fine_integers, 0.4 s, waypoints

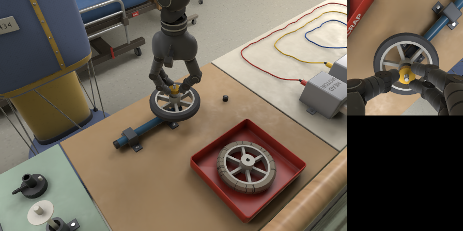R 608 226 882, -1 0 -100, -81 -58 0, 16, tips 0 -20 175, 15 19 177, -15 17 176. Camera 1031 -122 1384, -52 41 -75, 64 76 -2
60825,22589,88243,-27955,14315,116,1553,0,-2024,17532,1517,1859,17696,-1517,1698,17645

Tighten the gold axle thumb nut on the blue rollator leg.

60757,22217,88232,-20014,24229,81,97,0,1868,15239,1517,-1286,16133,-1517,-1142,16212
